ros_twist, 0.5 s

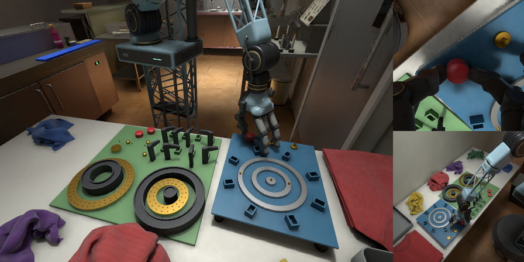R 291 640 83, 2 3 -100, 45 89 4, 28, tips 0 -28 175, 30 95 176, 0 24 176, -30 95 176. Camera 889 744 533, -70 -39 -60, -47 88 -3

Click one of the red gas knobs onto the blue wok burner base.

twist: {linear: {x: -0.001, y: 0.000, z: 0.034}, angular: {x: 0.00, y: 0.00, z: 0.00}}
gripper: {position: 0.013}
thumb: {thumb_x: 0.000, thumb_y: 0.000, thumb_z: 0.000}
index: {index_x: 0.000, index_y: 0.000, index_z: 0.000}
middle: {middle_x: 0.000, middle_y: 0.000, middle_z: 0.000}
ring: {ring_x: 0.000, ring_y: 0.000, ring_z: 0.000}
